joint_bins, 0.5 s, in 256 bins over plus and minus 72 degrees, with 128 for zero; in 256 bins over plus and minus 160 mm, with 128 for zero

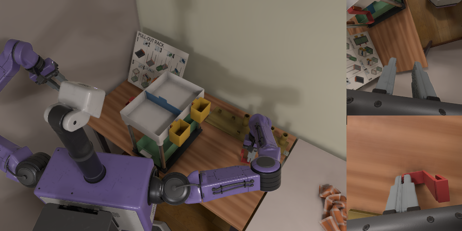R joints 113 77 42 84 -49 -96 40, 410 -532 34, -26 4 -97, 16 99 0, 3. L joints 145 72 77 111 84 122 -147, 402 264 435, 21 -30 -93, -44 82 -37, 30. Torso joints 703. Base. Camera -292 -342 1186, 62 15 -77, 17 -98 -5

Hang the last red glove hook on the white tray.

140 133 129 132 132 112 137 0 128 128 128 128 128 128 128 82 128 128 128 128
